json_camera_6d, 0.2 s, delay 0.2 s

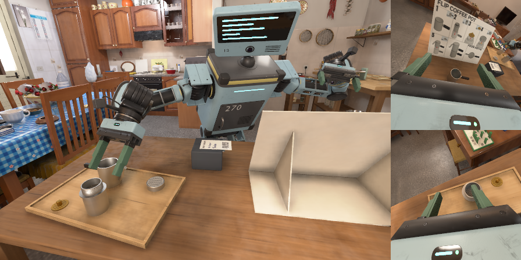R -220 92 463, -27 90 -34, -91 -12 40, 70. L 555 -174 725, -36 68 -64, -93 -27 24, 110. Base. Camera 389, -3 -93 -37
{"right": {"position": [-0.220, 0.092, 0.463], "rotation": [-0.318, -0.414, -0.853, -0.909, -0.123, 0.398], "gripper": 0.070}, "left": {"position": [0.555, -0.174, 0.725], "rotation": [0.012, -0.682, -0.731, -0.931, -0.274, 0.241], "gripper": 0.110}, "base": [0.000, 0.000, 0.000]}

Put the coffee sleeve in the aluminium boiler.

{"right": {"position": [-0.256, 0.095, 0.466], "rotation": [-0.311, -0.415, -0.855, -0.910, -0.130, 0.395], "gripper": 0.070}, "left": {"position": [0.555, -0.174, 0.725], "rotation": [0.012, -0.682, -0.731, -0.931, -0.274, 0.240], "gripper": 0.110}, "base": [0.000, 0.000, 0.000]}
